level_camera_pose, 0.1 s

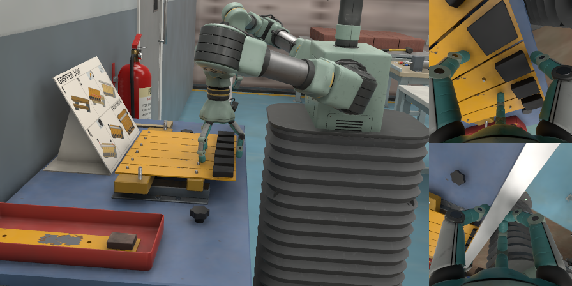R 74 333 1702, 0 100 0, 100 0 -6, 21, tips 0 -30 147, 9 10 142, -7 10 142. L 25 437 1311, 0 100 -2, 100 0 -5, 113, tips 0 64 147, 57 -33 147, -56 -32 146. Base. Camera 516, 2 30 95, 100 -5 0
R518583676500600500600500494021t500500500i500500500m500500500 L506609578500600498600500495113t500500500i500500500m500500500 B500500500

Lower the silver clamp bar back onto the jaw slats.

R515583672500600500600500494005t500536480i500477493m500477493 L506604577502600498600498495114i500498500
